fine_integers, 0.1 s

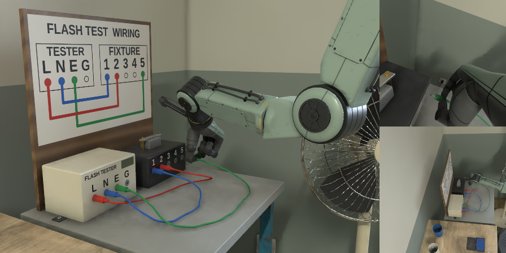R 664 135 918, 24 16 -96, 57 -82 0, 0, tips 22 42 128, 25 67 131, 8 54 76, -14 51 68. Base. Camera -323 498 1234, 93 -32 -20, -33 -94 0
66379,13527,91819,-28881,-8999,-4346,0,2219,4219,12806,2454,6711,13082,829,5405,7583,-1355,5127,6754,0,0,0

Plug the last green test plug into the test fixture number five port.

66656,13756,91804,-28750,-9371,-4231,0,2339,5240,12323,2672,5614,12470,830,5346,7611,-1352,5074,6778,3,0,0
